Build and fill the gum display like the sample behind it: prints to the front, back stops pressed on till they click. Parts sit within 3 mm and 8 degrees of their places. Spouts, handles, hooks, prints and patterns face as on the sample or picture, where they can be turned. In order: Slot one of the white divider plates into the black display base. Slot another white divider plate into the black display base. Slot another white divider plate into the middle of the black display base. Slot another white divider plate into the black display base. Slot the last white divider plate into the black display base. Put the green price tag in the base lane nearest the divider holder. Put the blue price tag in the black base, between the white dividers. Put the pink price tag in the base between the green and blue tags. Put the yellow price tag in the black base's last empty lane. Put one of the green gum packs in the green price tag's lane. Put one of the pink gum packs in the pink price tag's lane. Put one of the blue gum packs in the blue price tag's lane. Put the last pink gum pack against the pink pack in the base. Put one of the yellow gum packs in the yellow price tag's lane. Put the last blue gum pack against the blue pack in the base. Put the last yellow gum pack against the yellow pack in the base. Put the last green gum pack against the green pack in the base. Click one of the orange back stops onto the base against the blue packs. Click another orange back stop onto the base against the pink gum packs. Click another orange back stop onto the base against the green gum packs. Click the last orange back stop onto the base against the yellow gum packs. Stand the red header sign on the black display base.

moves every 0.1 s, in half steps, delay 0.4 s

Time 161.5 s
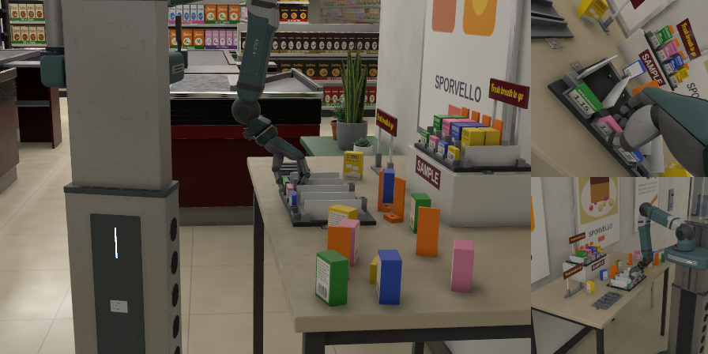C514 R518615687504597476600498509024t515527624i521566626m504566625e496475692

R499446502
R500444500
R500456500
R500474500
hold
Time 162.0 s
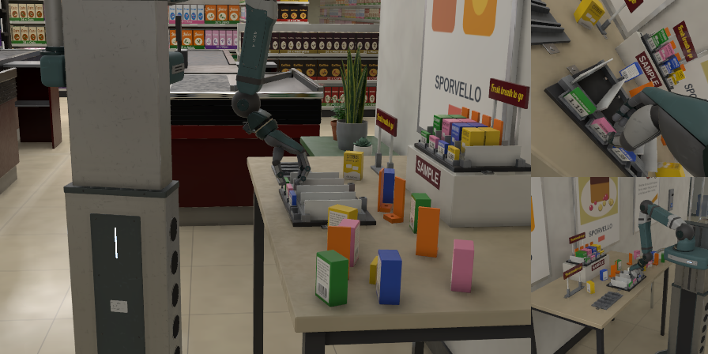C514 R518607687504597476600498509023t515528624i521566626m504566625e493468692

R500498500
hold
hold
B496500496
B484500485
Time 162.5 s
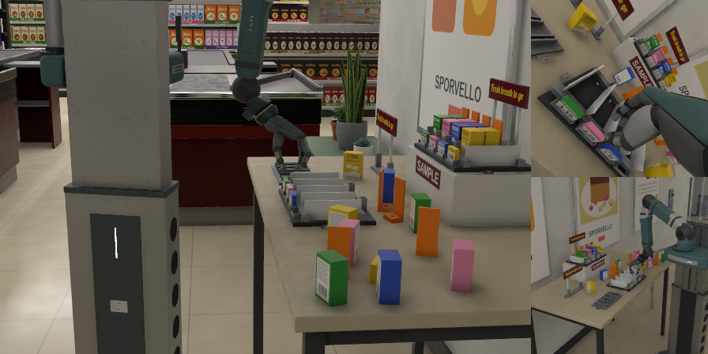C514 R518601688504597476600498509023t515528624i521566626m504566625e490461693

B468501469
B455502455
B449502450
B449502453
B458502459
B472501472
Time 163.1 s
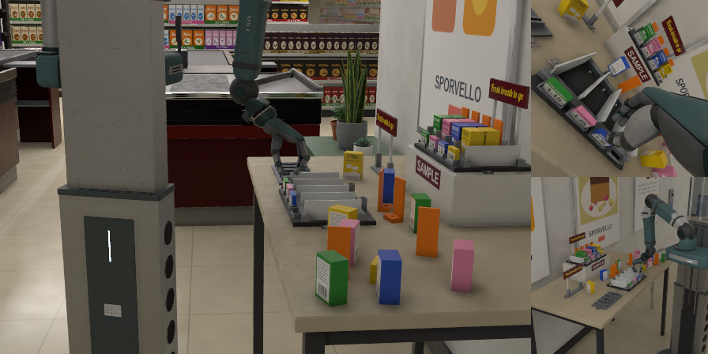C514 R514601663501597476600498500023t515528624i521566626m504566625e487461676

B488501487
B498501488
B502501478
B501501470
B500501476
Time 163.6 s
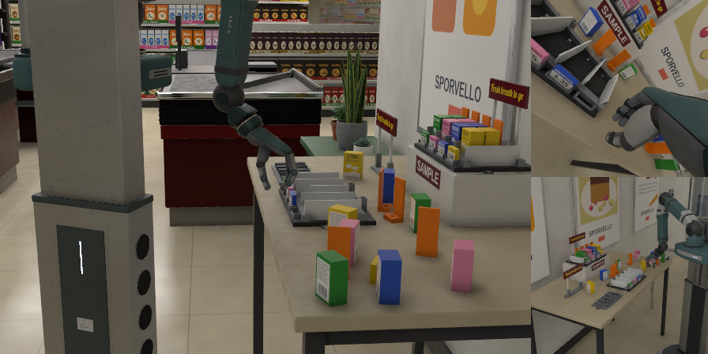C514 R507601637499597476599498489023t515528624i521566626m504566625e480461649

hold
hold
hold
hold
hold
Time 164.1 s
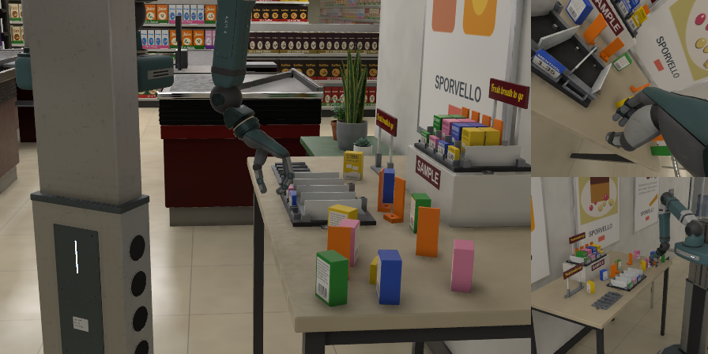C514 R505601631497597476598498482023t515528624i521566626m504566625e479461644

hold
R511486491 B500500500
R524472475500502500500
R545468453500504500500
R562472436500506500500
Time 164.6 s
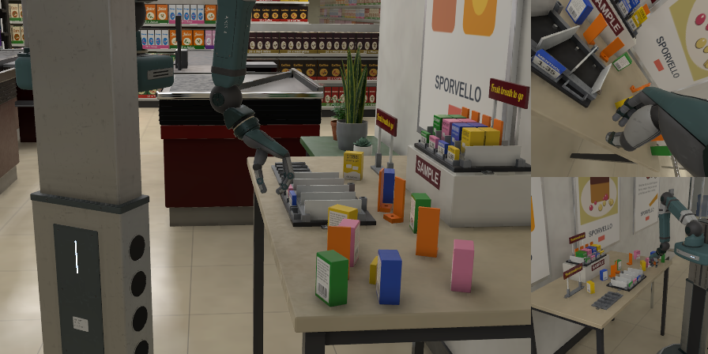C514 R505601631497597476598499482023t515528624i521566626m504566625e479461644

R570478424498508499500
R569484418498508499500
R566490415498508499500
R568494413498506499500
R564496411498506499500
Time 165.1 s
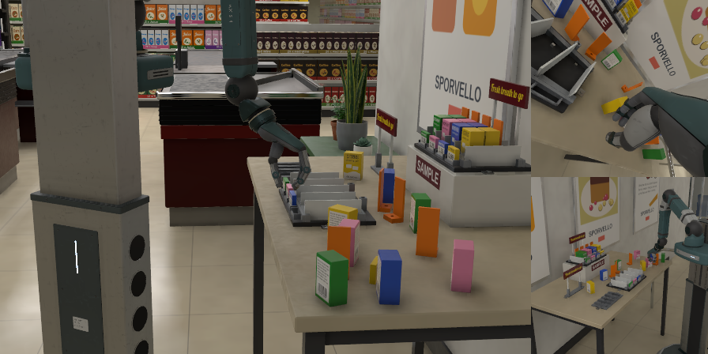C514 R520594616496597476597498477023t515528624i521566626m504566625e475456642

R561500411498508499500
R558502409498508499500
R555504407498506499500
R553508406498506499500
R550512403498506499500
